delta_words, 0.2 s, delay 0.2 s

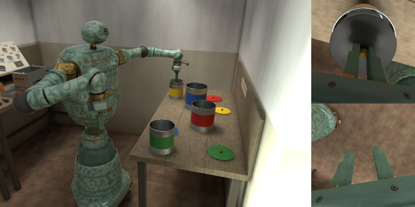R -239 470 855, 1 100 0, 43 0 -90, 33. L 188 546 1817, 1 100 1, -18 1 -98, 13. Base. Camera 1537, 0 39 92, 100 -1 0

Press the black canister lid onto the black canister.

R right 0 L left 1 down 31 near 1 tipaway 0 close 13 B500500500
